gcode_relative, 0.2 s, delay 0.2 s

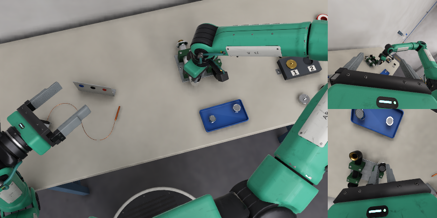R 504 -340 106, 0 0 -100, -40 92 0, 21. L 446 31 388, 42 -91 -9, -83 -42 36, 110. Camera 153 -76 963, 31 -13 -94, -38 -92 0

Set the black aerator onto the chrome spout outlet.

T1 G91 G1 X0.0 Y0.0 Z0.0 A0.0 B0.0 C0.0 S10.9
T2 G91 G1 X0.1 Y0.3 Z0.0
